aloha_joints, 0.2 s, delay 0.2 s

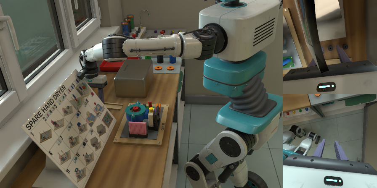R joints 85 80 -67 127 -80 105 -147, 330 -341 211, 0 0 -100, 26 -96 0, 40. L joints 99 54 -122 75 97 -74 141, 494 450 37, -8 11 -99, 85 53 -1, 55. Torso joints 312. Base. Camera -516 1074 764, 64 -59 -50, -71 -70 -8
[1.725, 0.951, -2.137, 1.316, 1.695, -1.284, 2.455, 0.43, 1.483, 1.398, -1.165, 2.216, -1.388, 1.830, -2.570, 0.31, 0.312, 0.000, 0.000, 0.000]

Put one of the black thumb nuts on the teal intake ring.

[1.675, 0.934, -2.132, 1.285, 1.692, -1.245, 2.457, 0.43, 1.483, 1.398, -1.165, 2.216, -1.389, 1.830, -2.570, 0.31, 0.312, 0.000, 0.000, 0.000]
